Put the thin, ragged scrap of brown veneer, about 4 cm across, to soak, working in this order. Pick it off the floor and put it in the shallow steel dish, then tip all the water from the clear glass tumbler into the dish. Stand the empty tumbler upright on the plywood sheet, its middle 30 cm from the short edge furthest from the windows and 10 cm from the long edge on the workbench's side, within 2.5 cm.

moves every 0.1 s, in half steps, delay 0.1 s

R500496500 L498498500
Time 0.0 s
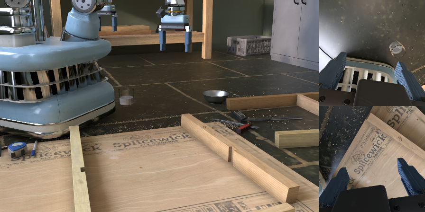C516 R511543602500600500589500455094e466422625 L424534753500600500589500455094e372424722

hold
hold
L500496500
hold
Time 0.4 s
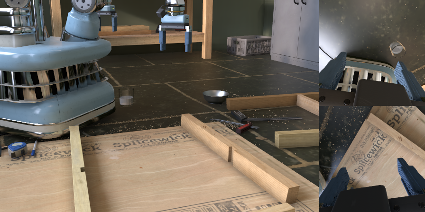C516 R511543602500600500589500455094e466422626 L424534753500600500589500455094e372424722

hold
R498498500
hold
hold
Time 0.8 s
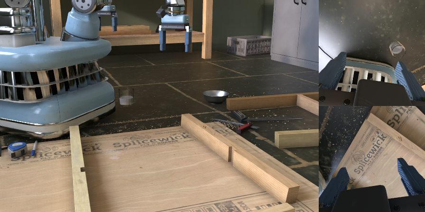C516 R511543602500600500589500455094e466422626 L424534753500600500589500455094e372424722

hold
hold
hold
hold
